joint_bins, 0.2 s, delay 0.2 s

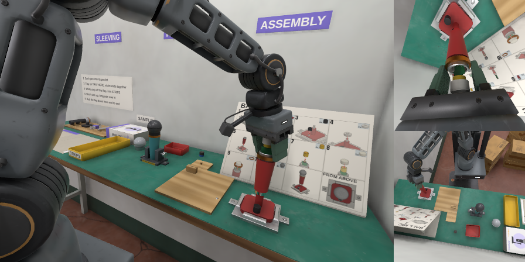R joints 45 10 102 0 48 0, 396 -342 175, 24 -25 -94, 71 70 0, 46. Torso joints 377. Base. Camera -63 -305 319, 92 31 -25, 34 -94 7

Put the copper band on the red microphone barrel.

128 129 127 128 129 128 114 128 128 128 128
